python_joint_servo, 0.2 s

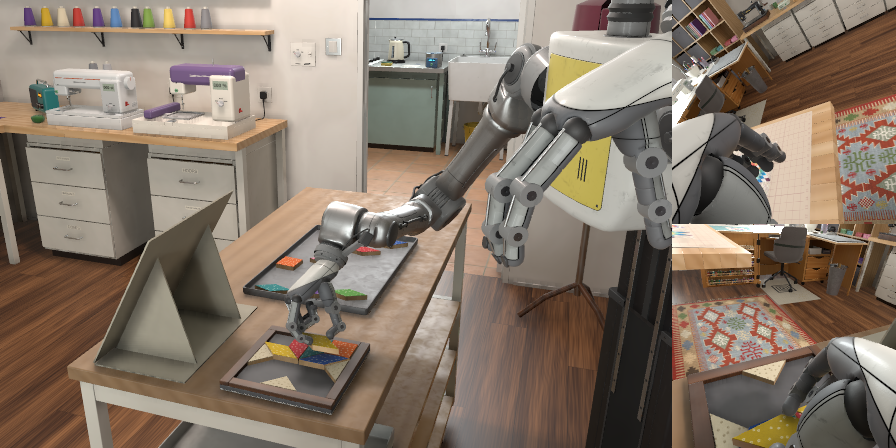R joints 17 33 -43 116 32 -57 47, 530 -59 52, -16 45 -88, 95 32 -1, 15, tips 16 29 122, 18 72 123, 7 48 70, -11 46 62. L joints -14 81 56 128 91 -96 27, 405 541 481, 0 0 -100, -100 0 0, 104, tips 9 10 133, 25 -112 135, 7 -113 135, -11 -113 131. Torso joints 823. Base. Camera 645 952 651, -13 -93 -35, -99 14 0
right.servo_j([0.290, 0.569, -0.750, 2.017, 0.563, -0.988, 0.819])
right.gripper.move(0.015)
right.move_thumb(0.016, 0.029, 0.122)
right.move_index(0.018, 0.072, 0.123)
right.move_middle(0.007, 0.048, 0.070)
right.move_ring(-0.011, 0.046, 0.062)
left.servo_j([-0.242, 1.409, 0.970, 2.227, 1.585, -1.679, 0.478])
left.gripper.move(0.104)
left.move_thumb(0.009, 0.010, 0.133)
left.move_index(0.025, -0.112, 0.135)
left.move_middle(0.007, -0.113, 0.135)
left.move_ring(-0.011, -0.113, 0.131)
torso.move(0.823)
base.move(0.000, 0.000, 0.000)

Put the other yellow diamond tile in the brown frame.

right.servo_j([0.310, 0.475, -0.775, 1.968, 0.470, -1.014, 0.862])
right.gripper.move(0.000)
right.move_thumb(0.016, 0.035, 0.121)
right.move_index(0.019, 0.066, 0.121)
left.servo_j([-0.241, 1.409, 0.972, 2.229, 1.586, -1.680, 0.480])
